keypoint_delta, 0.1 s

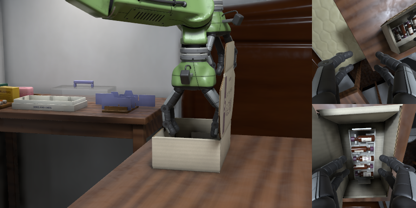R 81 224 1061, 0 100 0, -97 0 26, 75, tips 18 -47 146, 18 44 146, -18 43 147, -18 -45 147. L 155 117 1283, 8 99 -8, -70 0 -71, 52, tips 18 34 147, 18 -34 147, -18 -34 146, -18 34 147. Base. Camera 286, 0 16 99, 100 0 0

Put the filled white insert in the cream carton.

R495471502503500498494499500t500501500i500502500m500502500r500501500 L500500500497500497504500503t500500500i500500500m500499500r500501500 B500500500
